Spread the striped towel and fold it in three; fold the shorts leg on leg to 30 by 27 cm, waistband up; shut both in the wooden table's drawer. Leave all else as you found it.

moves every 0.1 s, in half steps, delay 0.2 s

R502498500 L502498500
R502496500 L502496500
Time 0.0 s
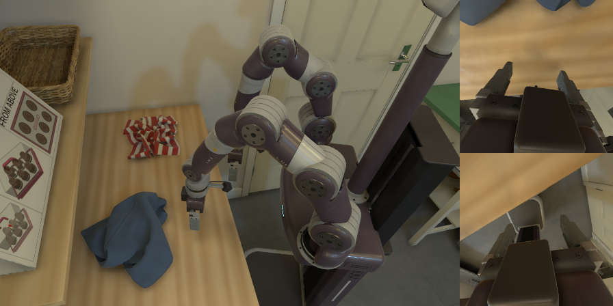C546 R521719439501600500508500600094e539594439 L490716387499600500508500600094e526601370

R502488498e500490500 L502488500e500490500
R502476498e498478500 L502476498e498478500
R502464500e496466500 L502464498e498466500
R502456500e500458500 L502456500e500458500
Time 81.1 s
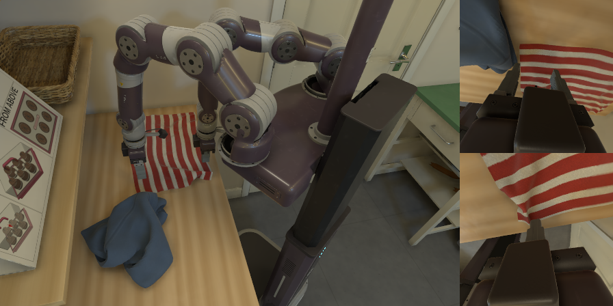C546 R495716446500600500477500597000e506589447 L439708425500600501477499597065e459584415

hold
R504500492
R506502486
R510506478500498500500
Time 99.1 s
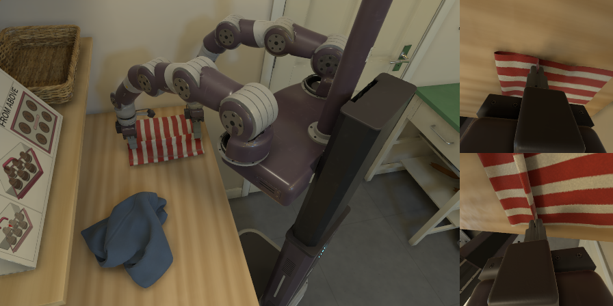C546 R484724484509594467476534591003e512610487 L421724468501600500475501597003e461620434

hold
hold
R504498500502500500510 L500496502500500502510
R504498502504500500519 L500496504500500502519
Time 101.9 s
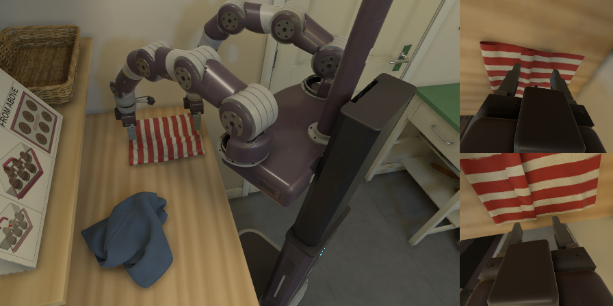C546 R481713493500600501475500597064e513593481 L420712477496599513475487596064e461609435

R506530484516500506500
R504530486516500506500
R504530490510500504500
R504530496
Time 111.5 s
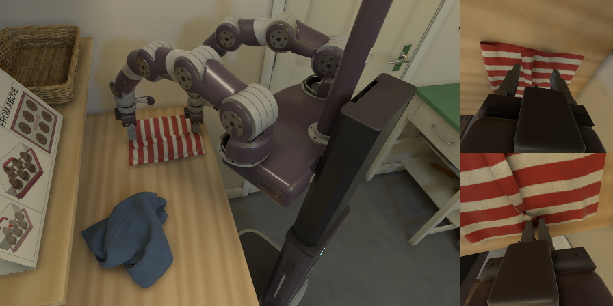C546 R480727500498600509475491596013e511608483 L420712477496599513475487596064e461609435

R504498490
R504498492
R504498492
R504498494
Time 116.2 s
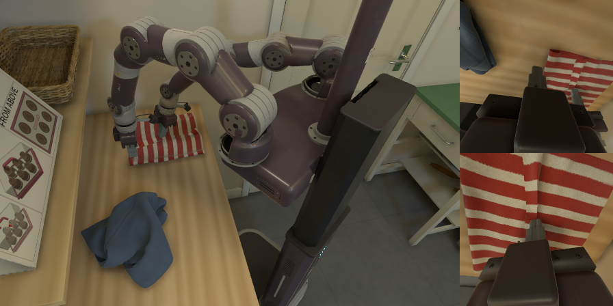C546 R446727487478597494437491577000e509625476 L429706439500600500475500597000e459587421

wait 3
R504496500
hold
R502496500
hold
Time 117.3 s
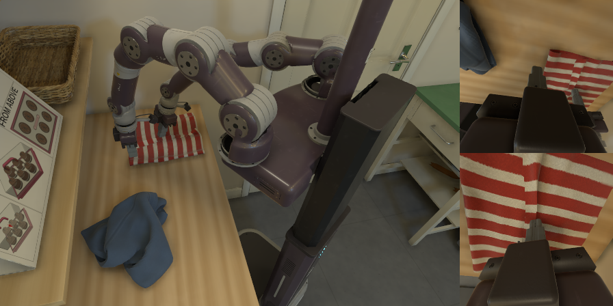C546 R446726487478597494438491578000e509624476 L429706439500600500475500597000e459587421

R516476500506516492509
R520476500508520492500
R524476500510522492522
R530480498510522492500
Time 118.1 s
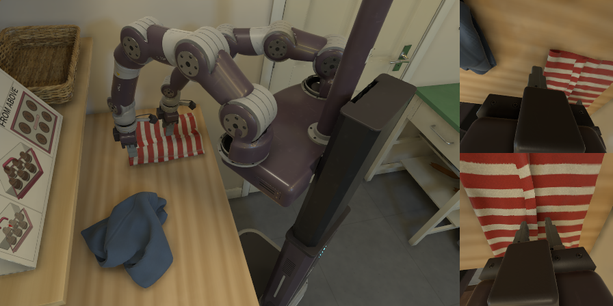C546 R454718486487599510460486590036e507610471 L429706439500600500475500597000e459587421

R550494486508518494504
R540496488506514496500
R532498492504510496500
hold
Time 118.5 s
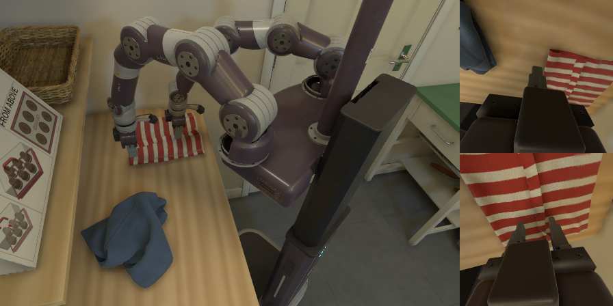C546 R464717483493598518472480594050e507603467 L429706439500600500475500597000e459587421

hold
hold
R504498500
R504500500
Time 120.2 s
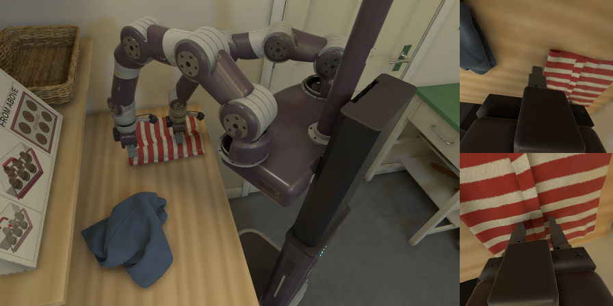C546 R464727488495598521476479595050e507614468 L429706439500600500475500597000e459587421

R500498518
R500498516
R498496516
R498496516
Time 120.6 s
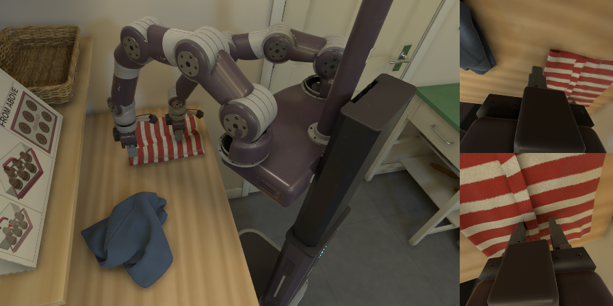C546 R463727491495598520476479595050e507615470 L429706439500600500475500597000e459587421

R498498516
R500498514
R500496514
R498494516
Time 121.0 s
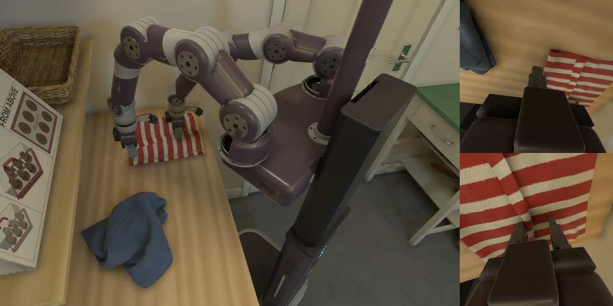C546 R462727495495598521476479595050e508616472 L429706439500600500475500597000e459587421

R498496516
R498496518
R498498520
R498496518
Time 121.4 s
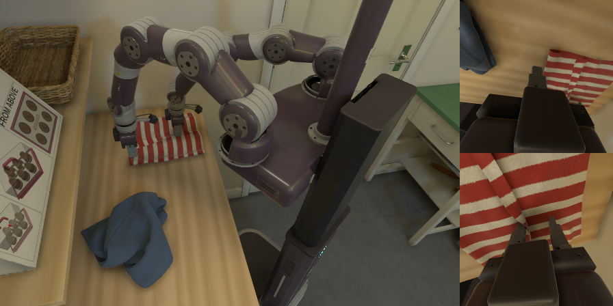C546 R461726498495598521476479595050e508617474 L429706439500600500475500597000e459587421

R498496518
R500494514
R500492508
R494476500
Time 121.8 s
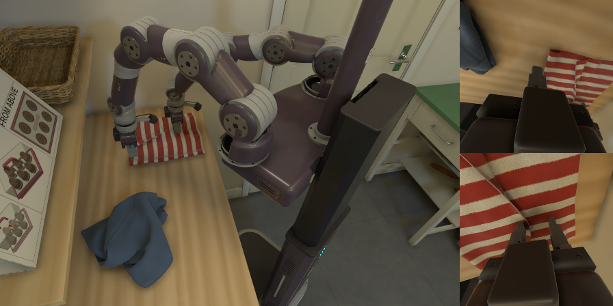C546 R460726502495598520476479595050e509619476 L429706439500600500475500597000e459587421

R488464492
R482466486
R480478480
R480490472
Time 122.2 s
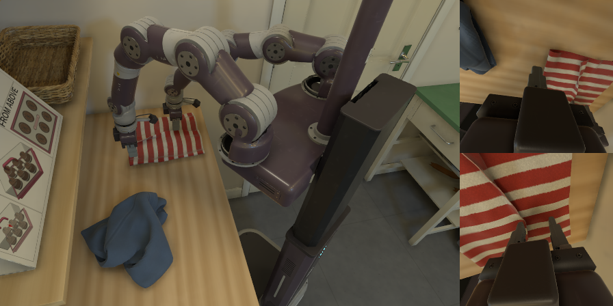C546 R458722502495598521476479595050e508616476 L429706439500600500475500597000e459587421

R480496464
R480498454
R480498446
R482496444
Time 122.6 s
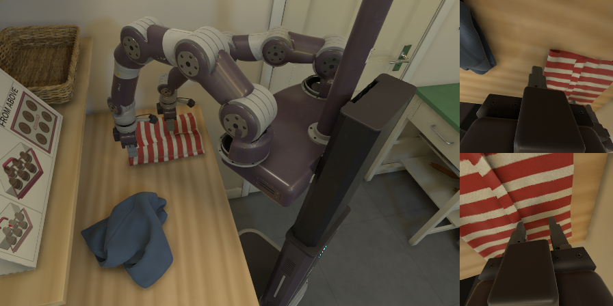C546 R453719497495598521476479595050e507617472 L429706439500600500475500597000e459587421

R486498446
R488498456
R494498468
R500498484
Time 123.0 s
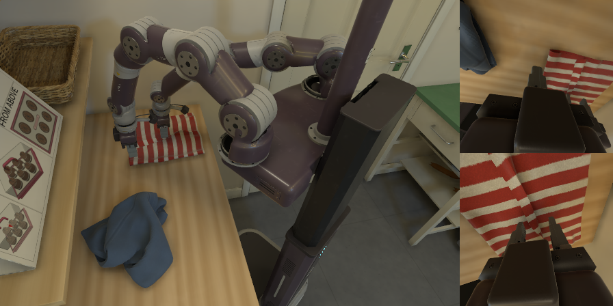C546 R449719485495598521476479595050e506620465 L429706439500600500475500597000e459587421

hold
hold
hold
R502498500
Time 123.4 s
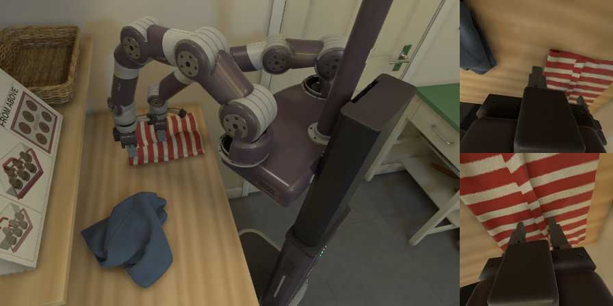C546 R447719481495598521476479595050e506621463 L429706439500600500475500597000e459587421

R502500500500500502500
R502504500500498504500
R502508500500498506500
R502514502498498508500
R502518502498500510500
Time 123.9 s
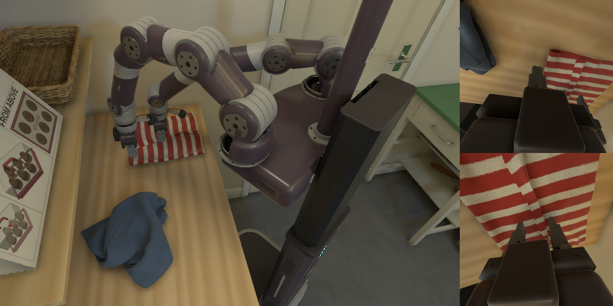C546 R447720481494598521476478595050e506621463 L429706439500600500475500597000e459587421

R500520502500500512500
R500518504500498512500
R498512504500498514500
R500506506500498512500
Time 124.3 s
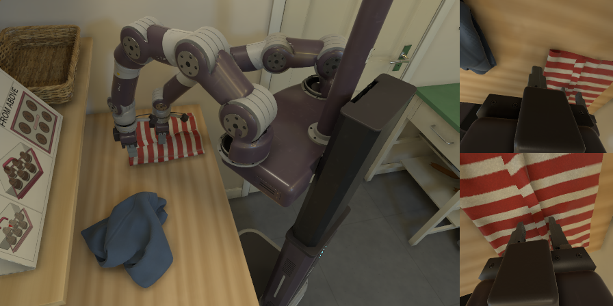C546 R447724482487597520477477595050e506622463 L429706439500600500475500597000e459587421

R500502508
R500498510
R500498514
R498496516
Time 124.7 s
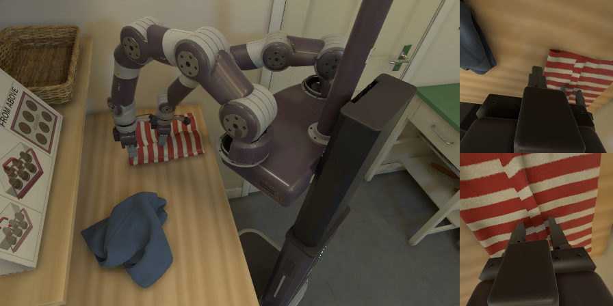C546 R446726483480596520477476594050e507622464 L429706439500600500475500597000e459587421

R498498518
R498498518
R500498516
R500496514
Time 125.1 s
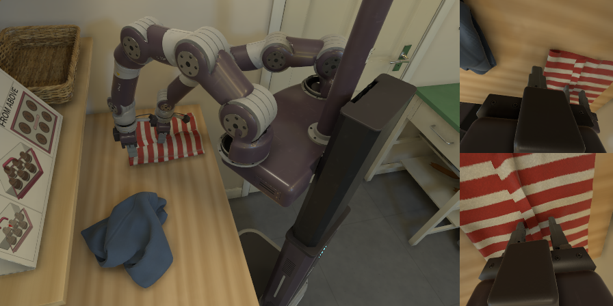C546 R445726486480596520477476594050e507623466 L429706439500600500475500597000e459587421

R500498514
R498496516
R498496516
R500496516
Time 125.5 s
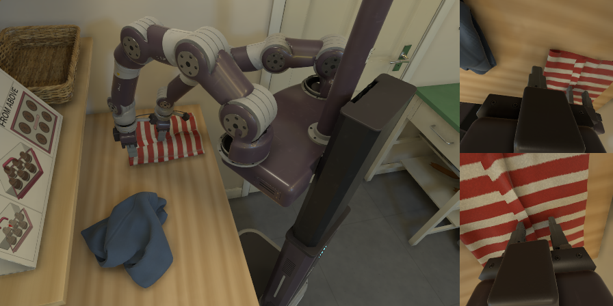C546 R444726489480596520477476594050e508625468 L429706439500600500475500597000e459587421

R500496516
R500496516
R500496516
R498494518
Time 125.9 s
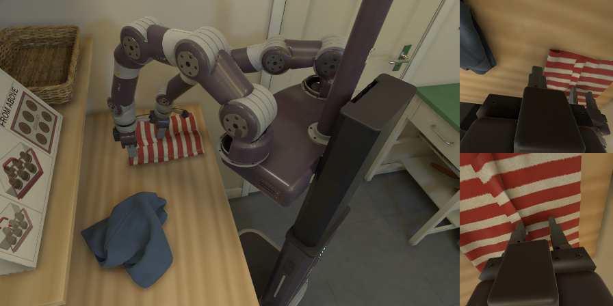C546 R443726493480596520477476594050e508627470 L429706439500600500475500597000e459587421

R498494518
R500496516
R500494512
R504490508
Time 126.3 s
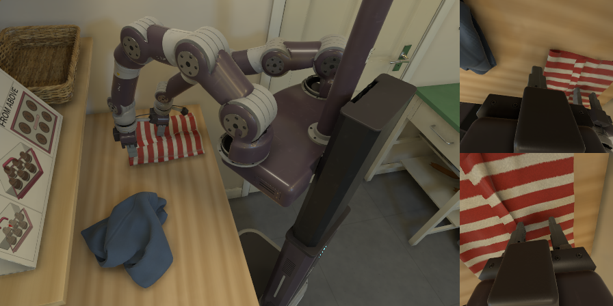C546 R442726496480596520477476594050e509630472 L429706439500600500475500597000e459587421

R508476504498500498500
R514464502496500494500
R520456502496500494500
R528456502494500492500
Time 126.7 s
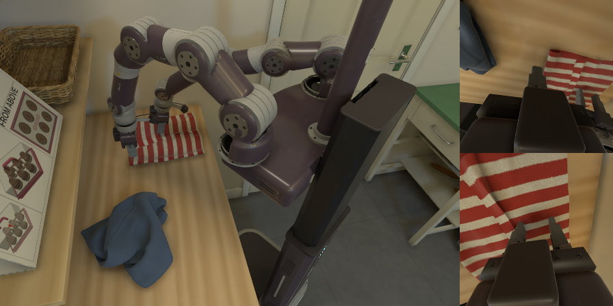C546 R442724498481596519477477594050e509628473 L429706439500600500475500597000e459587421

R538460504492500492500
R548466506490500490500
R560470508488500488500
R570474512488500488500
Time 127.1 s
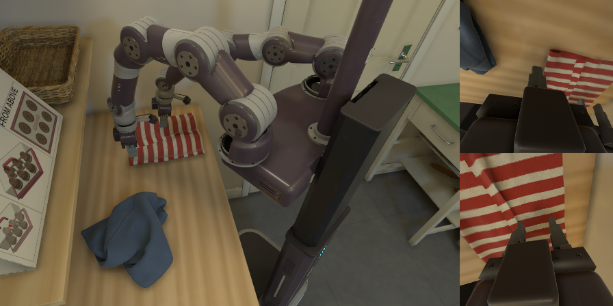C546 R447715499485598515476482595050e507614475 L429706439500600500475500597000e459587421

R582476513488500488500
R588480515488500488500
R588484515490500490500
R578488513492500492500
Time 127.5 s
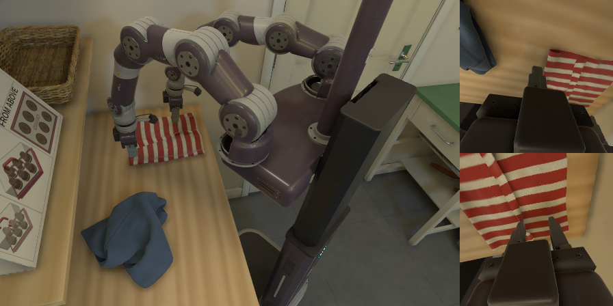C546 R461710501493599507474491596050e510601481 L429706439500600500475500597000e459587421

R562492512494500492500
R542494508496500494500
R522496502
hold
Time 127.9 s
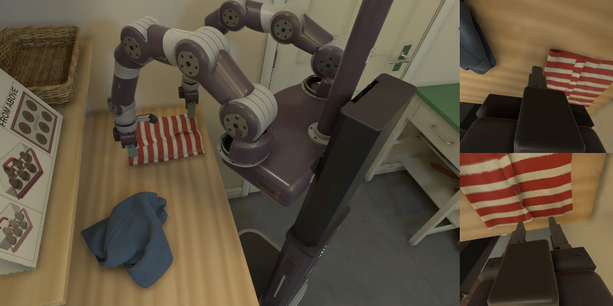C546 R476707504498600501474498597050e514592486 L429706439500600500475500597000e459587421

hold
hold
hold
L502502510502500500510
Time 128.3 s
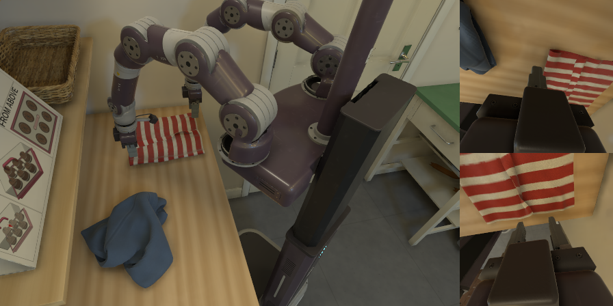C546 R478707504499600500474500597050e515591487 L429706439500600500475500597000e459587421

L502506524506500502513
L500510538508500502500
L498514550510500502512
L498518562512500504500
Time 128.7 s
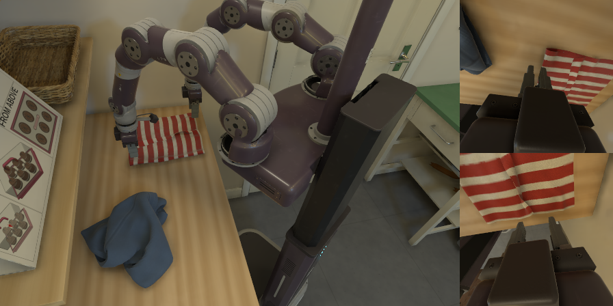C546 R478707504499600500474500597050e515591487 L429707443499600503475497597013e459588422

L498520572516500506512
L498522574516500506500
L498522574516500504509
L498518568516500504500
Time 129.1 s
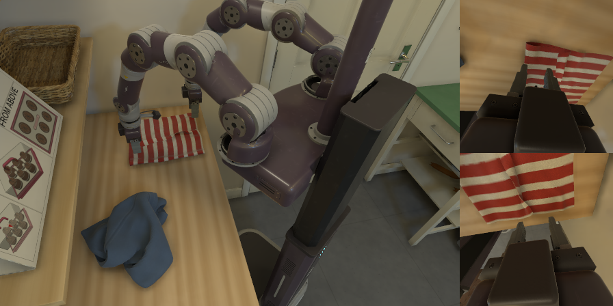C546 R478707504499600500474500597050e515591487 L429711456497599512475488596037e460594427

L498514558514500504504
L500512544510500504500
L500508530508500502500
L500502516
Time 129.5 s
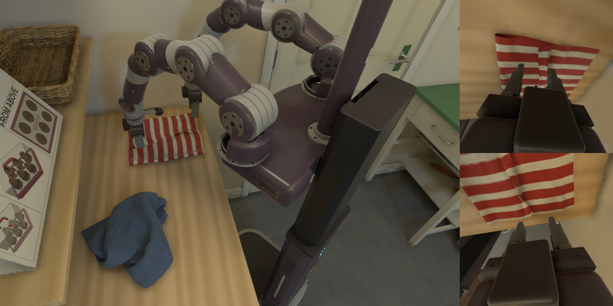C546 R478707504499600500474500597050e515591487 L428716470495598521476479595050e462602431

hold
hold
hold
L498500498500500500494
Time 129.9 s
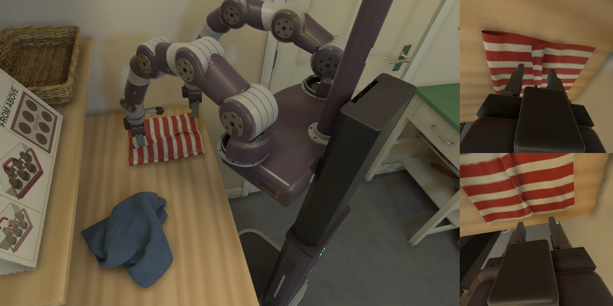C546 R478707504499600500474500597050e515591487 L428717473494597523476476594050e463604432

L492502498500500500480
L486506498
L480510498498500500483
L480514498
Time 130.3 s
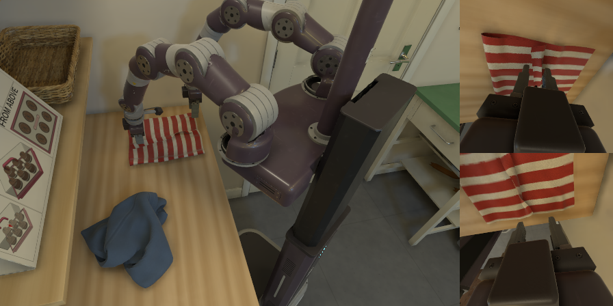C546 R478707504499600500474500597050e515591487 L427717473494597523476476594030e462605432

L482516498498500500487
L488518498498500500500
L496520498498500502500
L500520498498500502500
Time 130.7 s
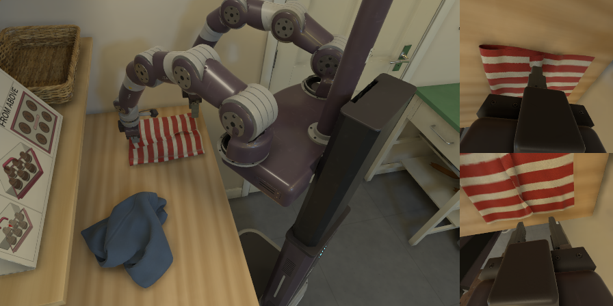C546 R478707504499600500474500597050e515591487 L422721473495598522476478594000e460611431

L502520500
L502514500
L502510500
hold
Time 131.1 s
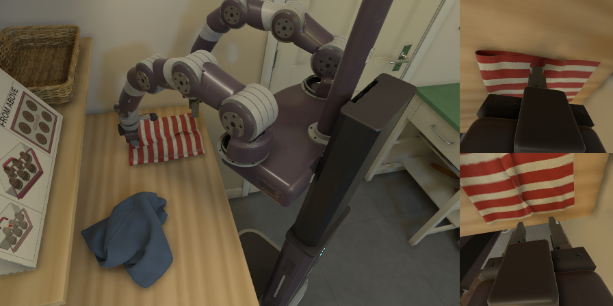C546 R478707504499600500474500597050e515591487 L422725473495598520475479595000e460616432

hold
hold
hold
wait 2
L502500498
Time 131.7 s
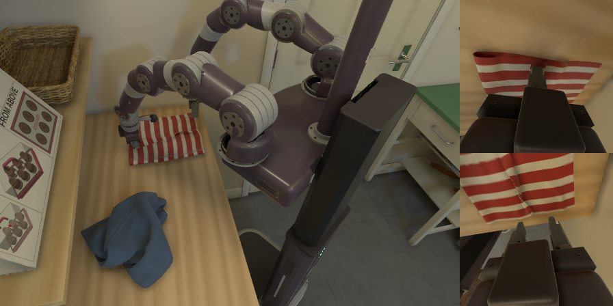C546 R478707504499600500474500597050e515591487 L421727473494598520475479595000e460618432

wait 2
L502498500
hold
L504500500
L502500502
L500500508
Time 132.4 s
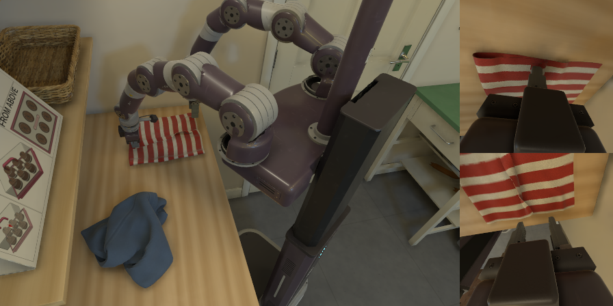C546 R478707504499600500474500597050e515591487 L421727473494598520476479595000e460618431

L500498512
L498498512
L500498510
L498496512
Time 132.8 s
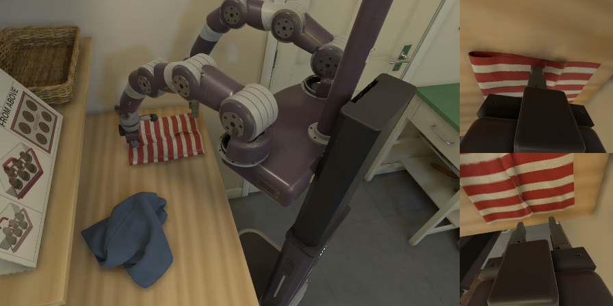C546 R478707504499600500474500597050e515591487 L421727475494598520476479595000e461620432

L498496512
L500498512
L500498510
hold
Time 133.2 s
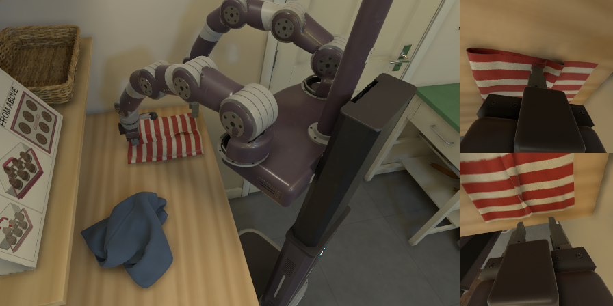C546 R478707504499600500474500597050e515591487 L421727477495598520475479595000e461622433

hold
hold
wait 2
L502498496
L504498492
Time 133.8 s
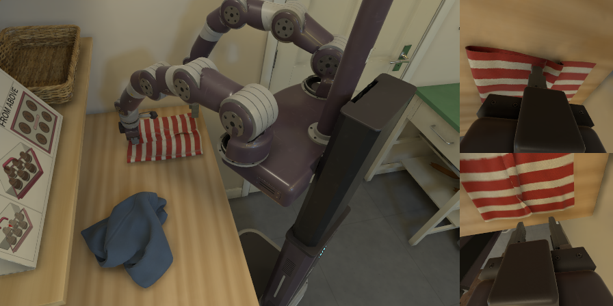C546 R478707504499600500474500597050e515591487 L420727478494598520475479595000e462623433

L506500488
L506500486
L506498486
L506498484
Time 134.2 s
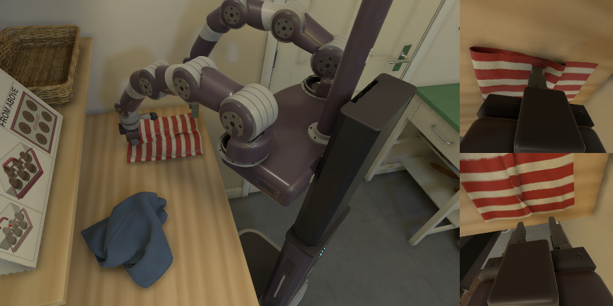C546 R478707504499600500474500597050e515591487 L421728476494598520475479595000e461622433

L506498486
L506500486
L506500488
hold
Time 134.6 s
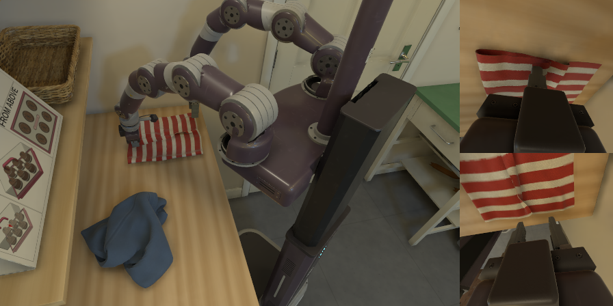C546 R478707504499600500474500597050e515591487 L421728474494598521476479595000e461620432

hold
hold
L502488498
L504476498
L506466498
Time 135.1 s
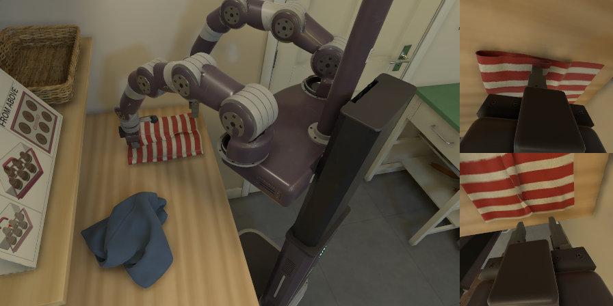C546 R478707504499600500474500597050e515591487 L421728473494598521475479595000e461619431

R504498500 L508462498498500498510
R504498502 L512468500
R504496506500502500500 L518480502496502498516
R506494510 L528486504494502498500
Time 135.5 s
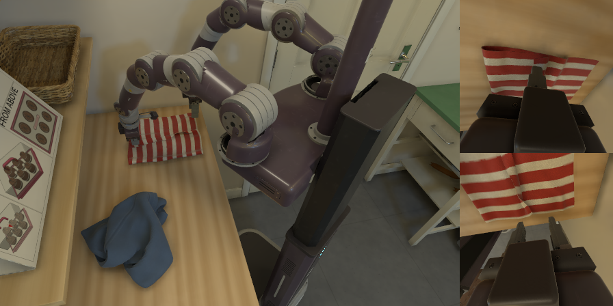C546 R479707504499600500474500597050e515591487 L422722472495598520475479595003e460612432

R510494516 L536488508494500498510
R512492520 L546490512494500498500
R514488526 L556492514494500498510
R516486532 L568492516494500498500
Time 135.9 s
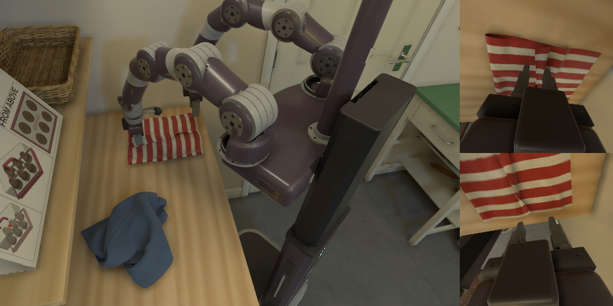C546 R479706506500600500475500597050e515591488 L427719473496598517476483595029e463608434

R518486534 L572494518494500498508
R520486534 L572496520494500498500
R518488532 L568498518496500498503
R514490526500500498500 L554496514
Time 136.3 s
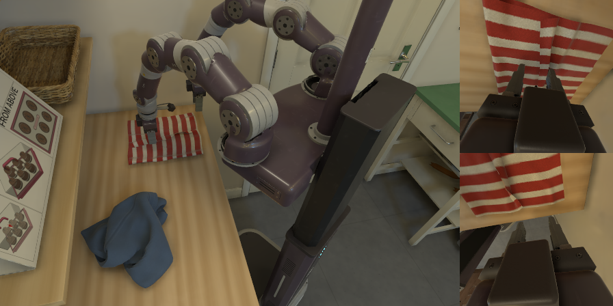C546 R482704513499600500475500597050e518589492 L440718477497599513476487596047e469603440

R510490518 L538498510498500500500
L522498504
hold
L500498498500500498500
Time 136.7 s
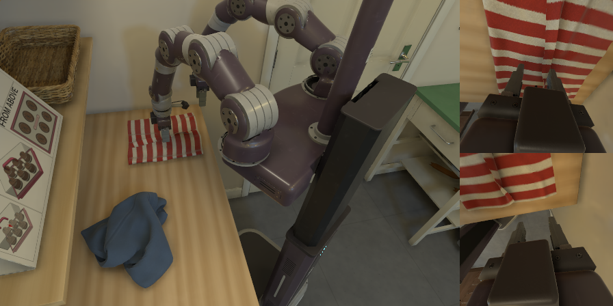C546 R485702518500600499475501597050e520588496 L452717480497599510475489596050e475601444

hold
hold
R502498500
hold
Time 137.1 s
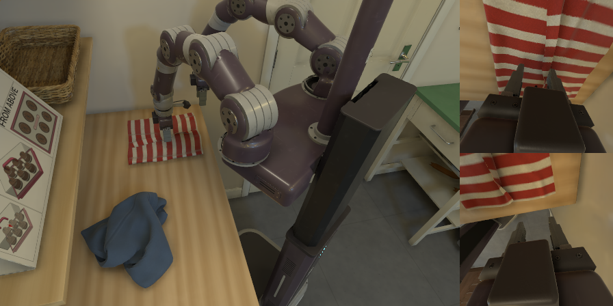C546 R485702519500600500475500597050e520588496 L452717480498599510475490596050e475601444

hold
hold
hold
R502500486 L496496490
R502504474 L488496484
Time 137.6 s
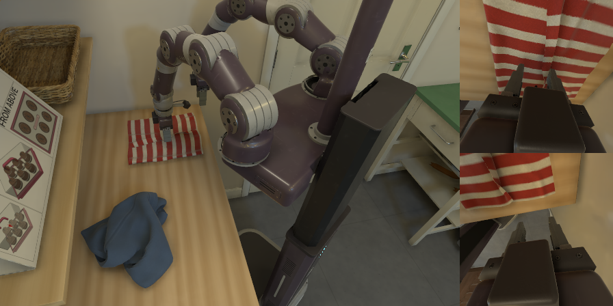C546 R485702519500600500475500597050e520588496 L452717480498599510475490596050e475601444

R502508458 L480494474498500500500
R502510446 L474494468496500500500
R502512434 L468492460496500500500
R504514426 L464492456496500500500
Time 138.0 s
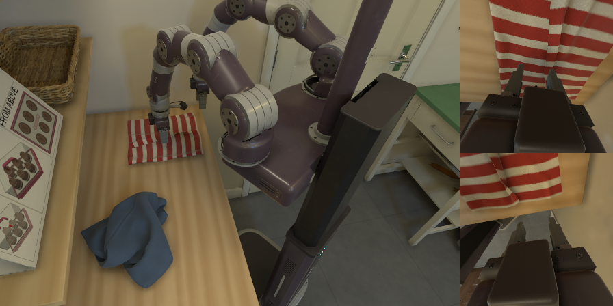C546 R485703513500600500475500597050e519588493 L449717477498600509475491596050e474600443

R503516422 L462492454496500498500
R503516420 L462492454496500498500
R503514422 L462492454494500500500
R503514422 L462492456494500500500
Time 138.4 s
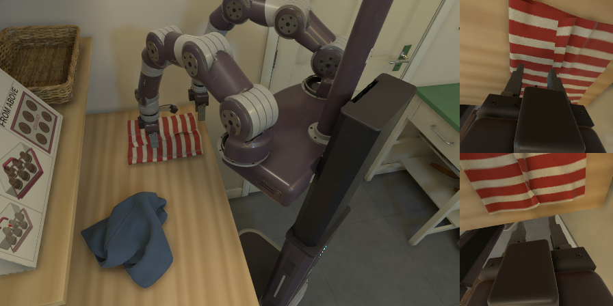C546 R486707497500600500475500597050e516587485 L441716468499600506475494597050e468599438

R505516424 L462492456
R505516424 L462490456496500500500
R504514430 L466490460494498500500
R504512440 L472492466
